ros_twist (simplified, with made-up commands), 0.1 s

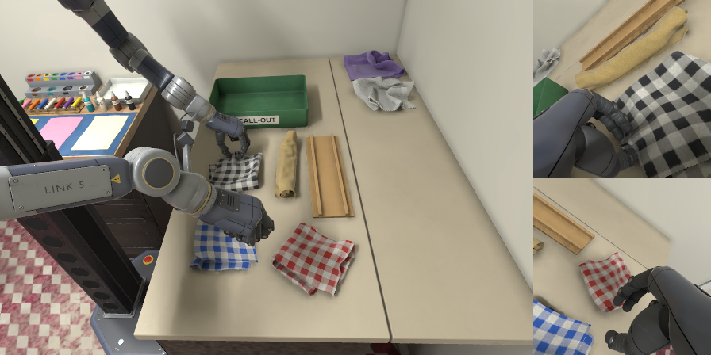R 512 -251 127, -1 10 -99, 100 6 -1, 32, tips 15 23 125, 24 70 126, 6 70 125, -10 41 66, -22 40 59. L 437 118 16, 3 0 -100, -100 -6 -3, 18, tips 15 -29 125, 24 -62 126, 6 -60 126, -10 -40 66, -21 -39 60. Base. Camera 602 -631 641, -8 71 -70, 100 4 -7

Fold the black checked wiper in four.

right_twist: {linear: {x: 0.000, y: 0.000, z: 0.000}, angular: {x: 0.00, y: 0.00, z: 0.00}}
right_gripper: {position: 0.032}
right_thumb: {thumb_x: 0.000, thumb_y: 0.000, thumb_z: 0.000}
right_index: {index_x: 0.000, index_y: 0.000, index_z: 0.000}
right_middle: {middle_x: 0.000, middle_y: 0.000, middle_z: 0.000}
right_ring: {ring_x: 0.000, ring_y: 0.000, ring_z: 0.000}
right_little: {little_x: 0.000, little_y: 0.000, little_z: 0.000}
left_twist: {linear: {x: 0.000, y: 0.000, z: 0.000}, angular: {x: 0.00, y: 0.00, z: 0.00}}
left_gripper: {position: 0.008}
left_thumb: {thumb_x: 0.001, thumb_y: -0.012, thumb_z: 0.001}
left_index: {index_x: 0.001, index_y: 0.024, index_z: 0.001}
left_middle: {middle_x: 0.000, middle_y: 0.019, middle_z: 0.001}
left_ring: {ring_x: 0.000, ring_y: 0.000, ring_z: 0.000}
left_little: {little_x: 0.000, little_y: 0.000, little_z: 0.000}
cmd_vel: {linear: {x: 0.000, y: 0.000}, angular: {z: 0.00}}
